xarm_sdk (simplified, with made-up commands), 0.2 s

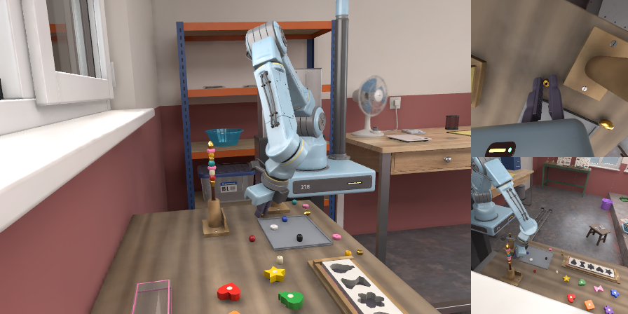R 433 -253 15, -34 -25 -91, -59 81 0, 10. Camera 1278 -432 330, -97 13 -19, 14 99 -4
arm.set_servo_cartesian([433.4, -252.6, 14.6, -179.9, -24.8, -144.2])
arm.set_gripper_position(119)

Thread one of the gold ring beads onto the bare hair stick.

arm.set_servo_cartesian([437.8, -249.5, 29.6, -180.0, -24.8, -144.1])
arm.set_gripper_position(0)
